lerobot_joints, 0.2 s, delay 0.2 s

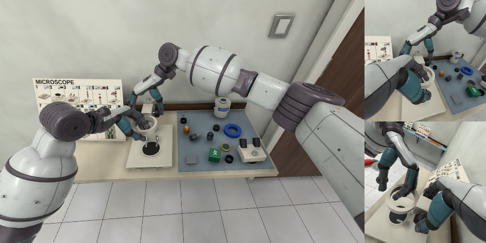R joints 108 19 -77 75 104 -69 -35, 770 119 920, -15 1 -99, 3 100 0, 90, tips 22 2 154, 34 112 155, 9 113 154. L joints 48 31 -10 128 47 -83 48, 645 124 921, 0 -57 -82, -100 1 0, 32, tips 21 -32 153, 33 -84 155, 9 -84 154. Torso joints 396. Base. Head -3 43. Camera 232 -4 1352, 73 -4 -68, -5 -100 0
{"right_j1.pos": 107.5, "right_j2.pos": 19.1, "right_j3.pos": -76.7, "right_j4.pos": 75.3, "right_j5.pos": 103.9, "right_j6.pos": -69.1, "right_j7.pos": -35.3, "right_grip.pos": 75, "right_thumb_x.pos": 22.2, "right_thumb_y.pos": 2.4, "right_thumb_z.pos": 153.6, "right_index_x.pos": 33.7, "right_index_y.pos": 112.5, "right_index_z.pos": 154.8, "right_middle_x.pos": 8.6, "right_middle_y.pos": 112.6, "right_middle_z.pos": 154.4, "left_j1.pos": 47.7, "left_j2.pos": 30.8, "left_j3.pos": -10.2, "left_j4.pos": 128.4, "left_j5.pos": 47.2, "left_j6.pos": -83.0, "left_j7.pos": 48.1, "left_grip.pos": 27, "left_thumb_x.pos": 20.9, "left_thumb_y.pos": -32.1, "left_thumb_z.pos": 153.1, "left_index_x.pos": 33.2, "left_index_y.pos": -84.0, "left_index_z.pos": 154.7, "left_middle_x.pos": 8.8, "left_middle_y.pos": -84.2, "left_middle_z.pos": 154.3, "t1.pos": 395.8, "forward.pos": 0.0, "left.pos": 0.0, "turn_left.pos": 0.0, "pan.pos": -3.0, "tilt.pos": 42.8}

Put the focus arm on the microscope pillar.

{"right_j1.pos": 107.5, "right_j2.pos": 19.1, "right_j3.pos": -76.7, "right_j4.pos": 75.1, "right_j5.pos": 104.0, "right_j6.pos": -69.3, "right_j7.pos": -35.1, "right_grip.pos": 63, "right_thumb_x.pos": 25.1, "right_thumb_y.pos": 35.3, "right_thumb_z.pos": 152.6, "right_index_x.pos": 32.6, "right_index_y.pos": 95.7, "right_index_z.pos": 155.0, "right_middle_x.pos": 7.9, "right_middle_y.pos": 95.7, "right_middle_z.pos": 153.3, "left_j1.pos": 47.7, "left_j2.pos": 30.8, "left_j3.pos": -10.2, "left_j4.pos": 128.4, "left_j5.pos": 47.2, "left_j6.pos": -83.0, "left_j7.pos": 48.2, "left_grip.pos": 17, "left_thumb_x.pos": 20.9, "left_thumb_y.pos": -38.1, "left_thumb_z.pos": 153.1, "left_index_x.pos": 33.2, "left_index_y.pos": -77.2, "left_index_z.pos": 154.8, "left_middle_x.pos": 8.8, "left_middle_y.pos": -79.2, "left_middle_z.pos": 154.3, "t1.pos": 395.8, "forward.pos": -0.1, "left.pos": 0.1, "turn_left.pos": 0.0, "pan.pos": -2.9, "tilt.pos": 42.8}
